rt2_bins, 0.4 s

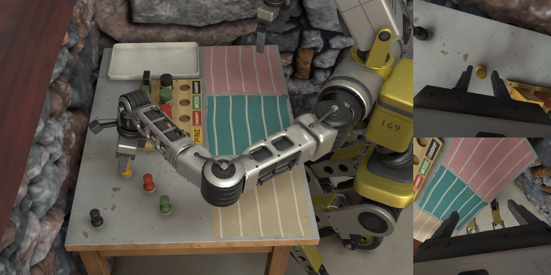R 345 -61 197, 0 0 -100, 0 -100 0, 110. L 494 459 62, 21 15 -97, 56 -83 0, 43. Base. Camera -120 994 1004, 37 -57 -74, -84 -54 0

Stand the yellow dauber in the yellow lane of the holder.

0 128 128 128 128 128 128 0 128 128 111 128 128 128 163 128 128 128
